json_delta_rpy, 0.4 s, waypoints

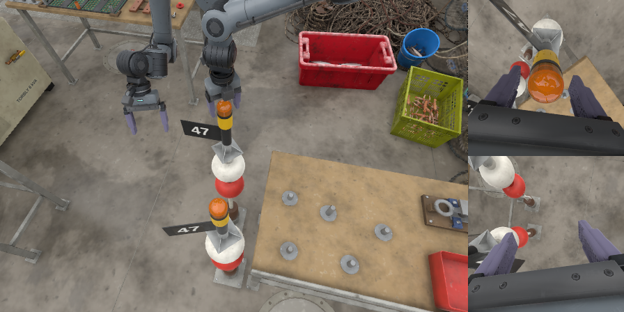R 410 -300 1111, 43 4 -90, 10 -100 0, 94. L 364 -55 1155, 1 0 -100, -41 91 -1, 74. Base. Camera 932 -14 1808, -51 -1 -86, 0 100 -1

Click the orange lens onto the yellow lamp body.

{"right": {"position": {"x": -0.5, "y": -0.3, "z": 0.3}}, "left": {"position": {"x": 0.0, "y": 10.0, "z": 50.0}, "rotation": {"roll": 0.0, "pitch": 0.7, "yaw": 0.0}}, "base": {"forward": -0.1, "left": 0.2, "turn_left": 0.0}}
